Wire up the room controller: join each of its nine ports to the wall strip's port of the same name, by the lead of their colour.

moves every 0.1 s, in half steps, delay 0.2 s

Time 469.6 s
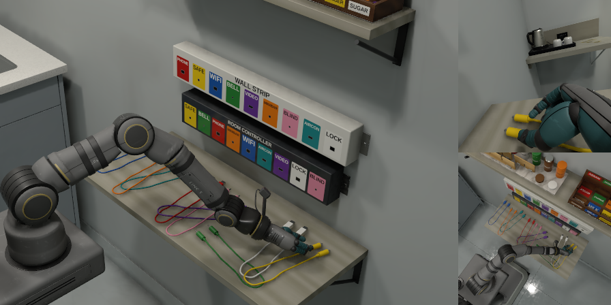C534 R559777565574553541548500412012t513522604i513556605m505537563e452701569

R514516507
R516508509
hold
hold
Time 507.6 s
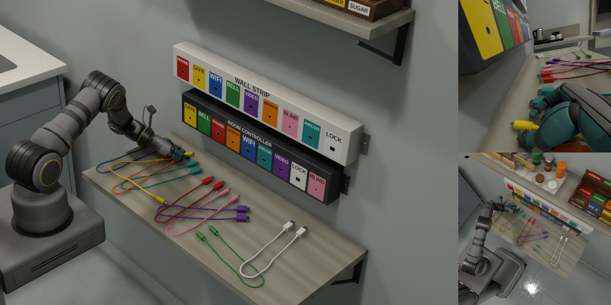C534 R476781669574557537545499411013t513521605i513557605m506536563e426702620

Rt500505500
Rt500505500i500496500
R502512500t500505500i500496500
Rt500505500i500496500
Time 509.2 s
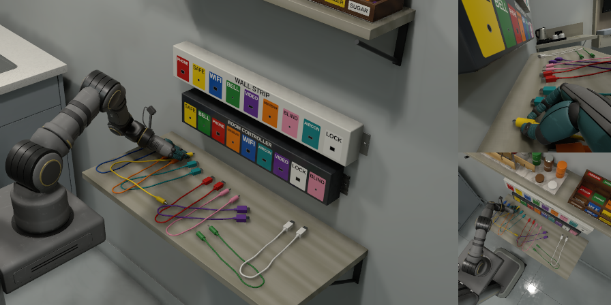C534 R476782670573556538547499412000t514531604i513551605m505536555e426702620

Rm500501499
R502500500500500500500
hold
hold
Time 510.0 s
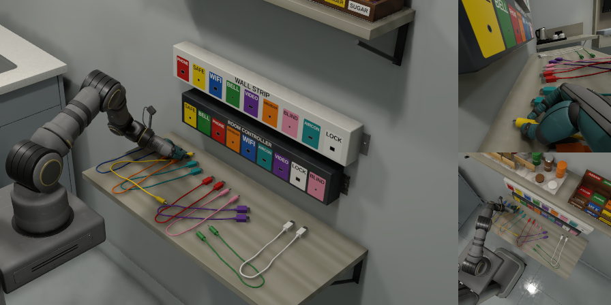C534 R476782670573556538547499412000t514531604i513551605m505538553e426702620

hold
hold
R500502500t500505499i501494499
R500508500t501500500i500499500
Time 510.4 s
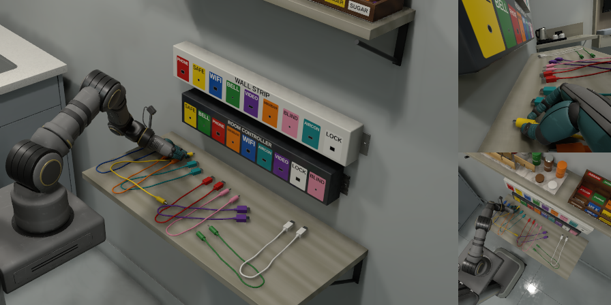C534 R476782670573556538547499412000t513531604i513551605m505538553e426702620

R500510500t500499500i500501500
R500510500t500498500i500502500
Rt500498500
Rt500497500i500503500
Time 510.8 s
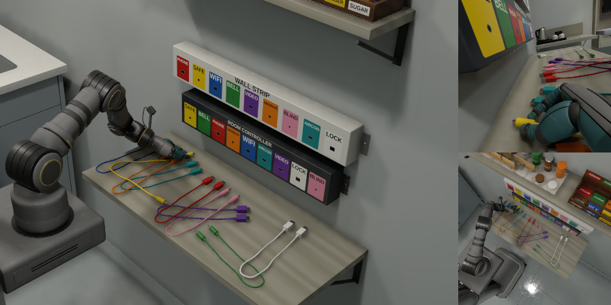C534 R476782670573556538547499412003t514530604i513552606m505537553e426702620

Rt499494500i499505500m500499504
Rt499494500i500503500m500499505
Rm500500510
Rm500500509
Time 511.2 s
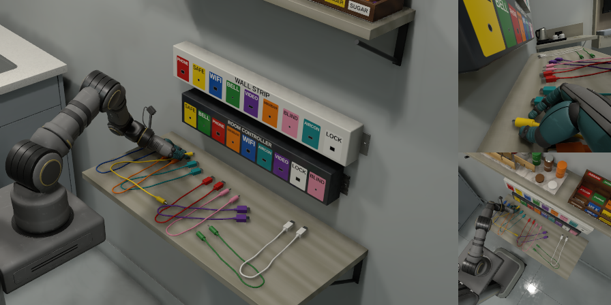C534 R476782670573556538547499412008t513525604i513556606m505537553e426702620

Rm500501508
Rm500501507
Rm500502507
hold
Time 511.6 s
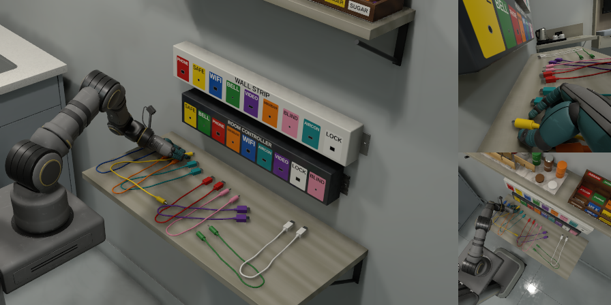C534 R476782670573557538547499412012t513522604i513557606m505536561e426702620

Rm500502505
hold
hold
Rm500501503
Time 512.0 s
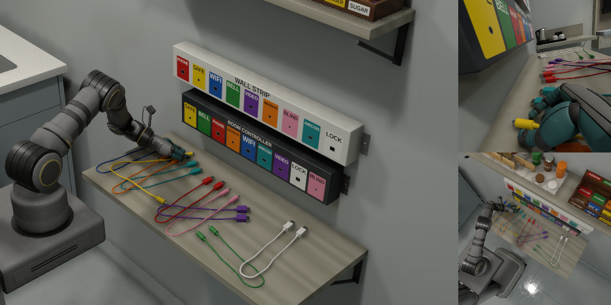C534 R476781670573557538547499412012t513522604i513557606m505537564e425702620

hold
Rm501501502
hold
Rm501500502
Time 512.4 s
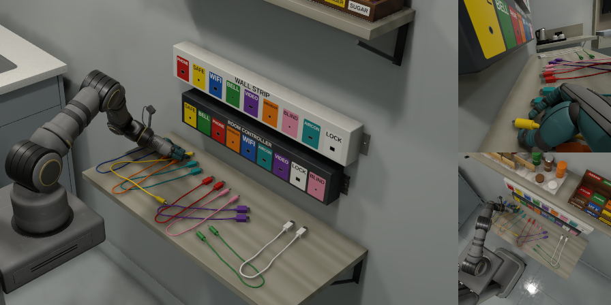C534 R476781670573557538547499412012t513522604i513557606m505537564e425702620

Rm500500501
hold
hold
hold
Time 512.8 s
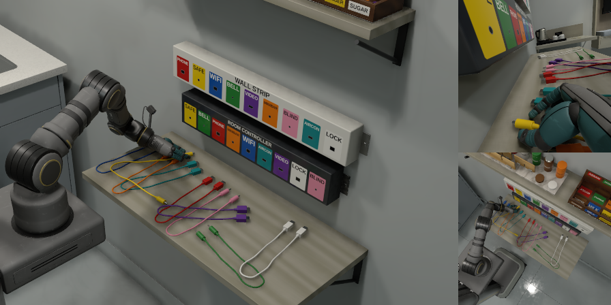C534 R476781670573557538547499412012t513522604i513557606m506537563e426702620

R502514500504500499500
R502514500503498497500
R502516498505494497500t500503500i500496500m500500501
Rt500505500i500494500m499500500
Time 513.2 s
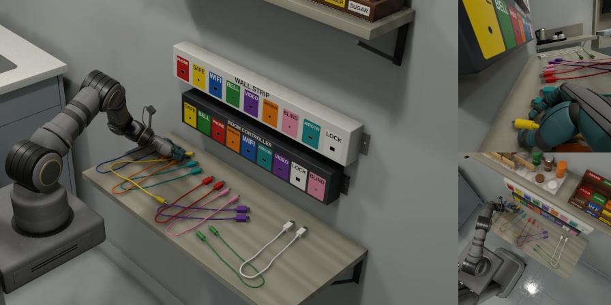C534 R476781670573556538547499412012t513522604i513557606m505537563e426702620

Ri500494500
Rt500504500i501493500m500501501
Rt500504500i501493500
Rt499504500
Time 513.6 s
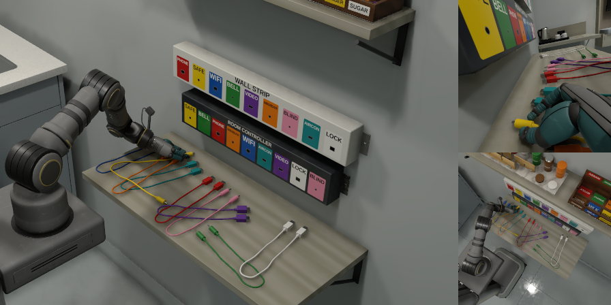C534 R476782669573555541549499413005t513526604i513551606m504536560e425701620

Rt500503499i500495498
Rt501507497i501491496m501500500
Rt501511496i502488495m500500498
Rm500500498
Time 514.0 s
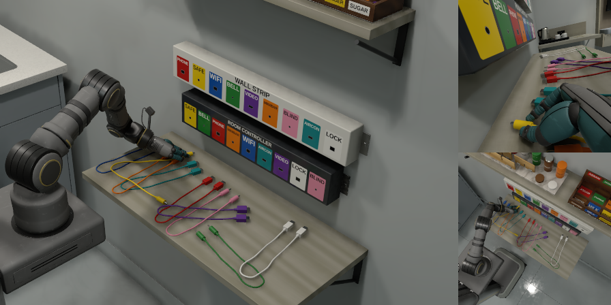C534 R476782669573555541549499413003t513527605i514548606m505537560e426701620

Rm500500498
Rt501511497m500500498
Rm500500498
hold
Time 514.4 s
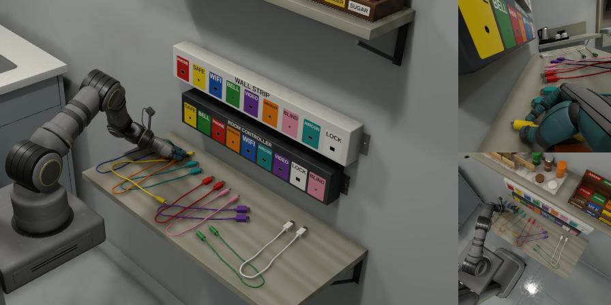C534 R476782669573555541549500413002t513527604i515547605m505537556e426701620

R500514502m501501498
hold
hold
R502500502500500500500
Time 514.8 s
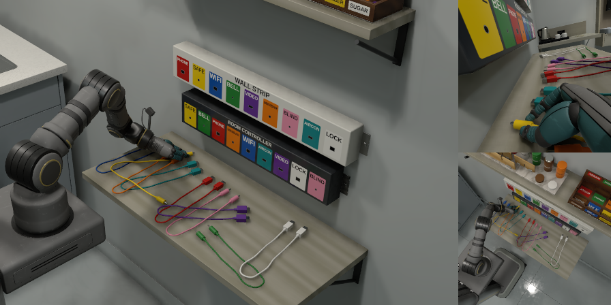C534 R476782669573555541549500413002t513527604i515547605m505538553e426701620

hold
hold
R502502500
hold
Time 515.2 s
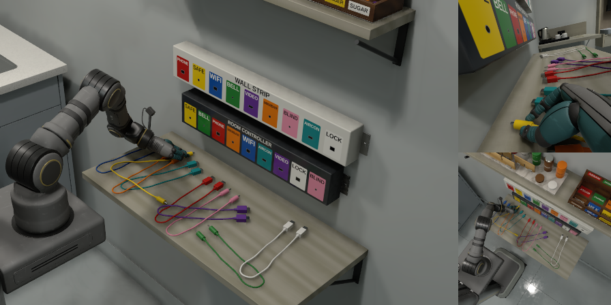C534 R476782670573555541549499413002t513527604i515547605m506538552e425701620

R502500500500500500500
hold
hold
hold
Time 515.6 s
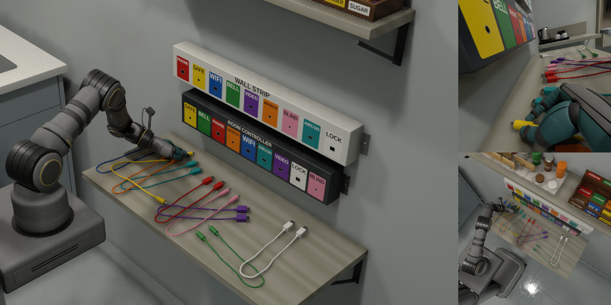C534 R476782670573555541549499413002t513527604i515547605m506538552e425701620

R500502500t501507498i501493497
R500510500502500500500t500501500i500499500
R500514500t500499500i500501500
Rt500498500i500501500
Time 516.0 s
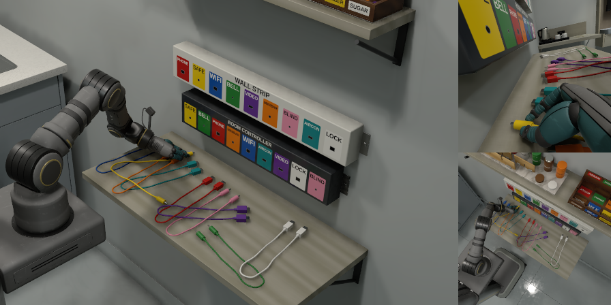C534 R476782670573555541549499413003t513527604i515547605m506538552e425701620

Rt500498500i500502500
Rt500497500i500502500
Rt500494500i499509500m500500502
Rt500495500m500499507
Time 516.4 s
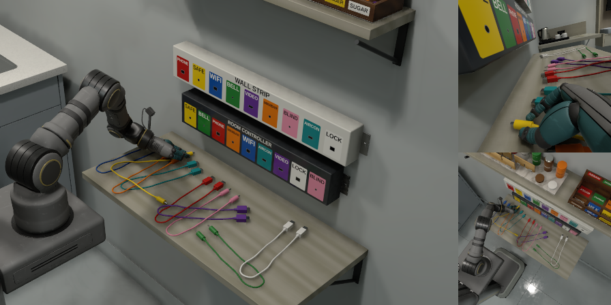C534 R476782670573554541549499413006t513525605i515549606m506538551e425702620

Rt500498500i498506500
Rt500501500m499500512
Rm499501509
Rm499501508
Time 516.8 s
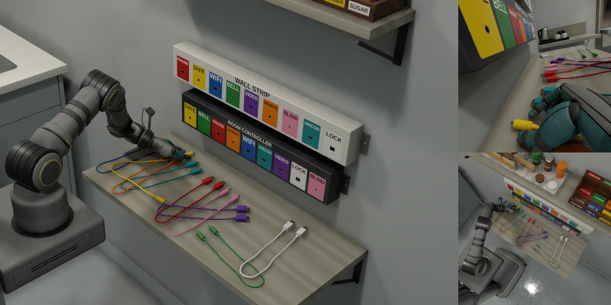C534 R476782669573555541549499413014t512520605i513557606m506537556e426701620

Rm500502509
hold
Rm500502508
hold
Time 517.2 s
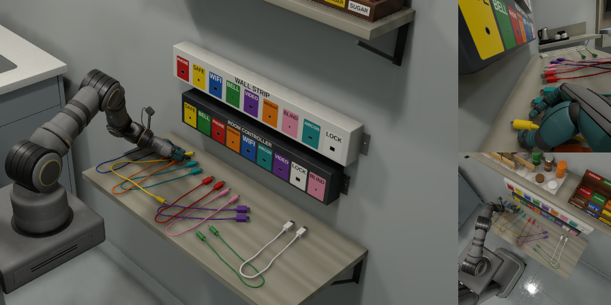C534 R476781669573555541549499413013t513522605i513557606m505536562e425701620

Rm500501506
R502518502m500501505
hold
hold
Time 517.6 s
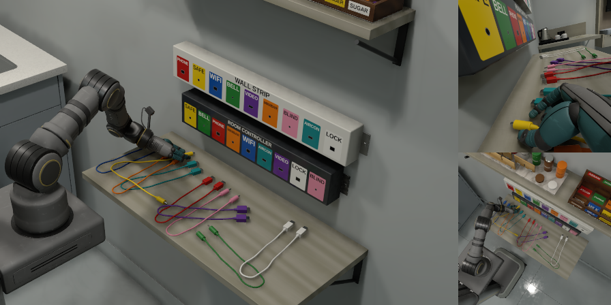C534 R476781669573555541549499413013t513522605i513557606m505537565e425701620

Rm500501504
Rm501501503
R505520503
R507522505502498502500t500503500i500495500m501500500
